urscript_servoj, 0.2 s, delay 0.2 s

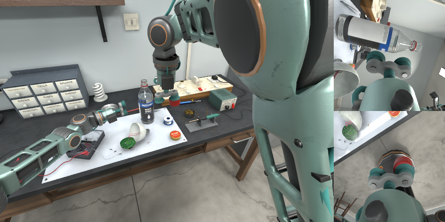R joints 161 -17 -17 90 -56 -65 -123, 511 -171 295, 0 -1 -100, -26 -97 0, 0. L joints 84 16 80 56 -15 -32 3, 747 -52 140, 30 -95 1, 0 1 100, 40. Torso joints 496. Camera 132 -31 550, 75 -28 -59, -35 -94 0
servoj([2.8100, -0.2928, -0.3019, 1.5722, -0.9844, -1.1330, -2.1458]) # right
rq_move(255) # right
servoj([1.4688, 0.2800, 1.3888, 0.9726, -0.2666, -0.5612, 0.0548]) # left
rq_move(0) # left
set_torso([0.496])

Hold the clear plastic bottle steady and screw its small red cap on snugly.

servoj([2.8132, -0.2790, -0.3075, 1.5837, -0.9909, -1.1057, -2.1614]) # right
servoj([1.4635, 0.2592, 1.3903, 0.9444, -0.2670, -0.5682, 0.0552]) # left
